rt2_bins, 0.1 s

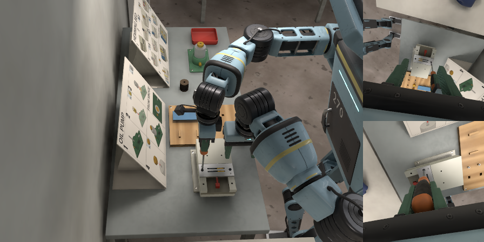R 530 29 222, 0 0 -100, -6 -100 0, 29. L 452 164 347, 0 -9 -100, 100 0 0, 60. Base. Camera 667 791 1193, -5 -66 -75, -100 5 3

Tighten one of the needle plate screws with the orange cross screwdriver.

0 127 127 128 128 127 84 255 128 128 128 128 128 128 115 128 128 128
